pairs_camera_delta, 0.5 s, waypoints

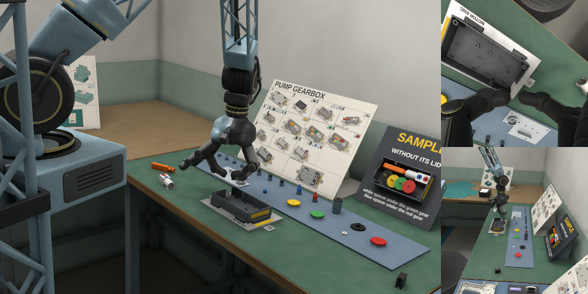R 22 81 1347, -11 93 35, -92 -22 31, 11, tips 0 -18 158, 30 123 158, 0 16 160, -30 115 165. Camera 579, 5 -95 -32

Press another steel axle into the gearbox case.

position x=+0 y=-58 z=+151 rotation rx=-0.6 ry=-1.7 rz=-2.2 grip=+1 thumb thumb_x=+0 thumb_y=+0 thumb_z=+0 index index_x=+0 index_y=+1 index_z=-2 middle middle_x=+0 middle_y=+0 middle_z=+0 ring ring_x=+0 ring_y=+8 ring_z=-6
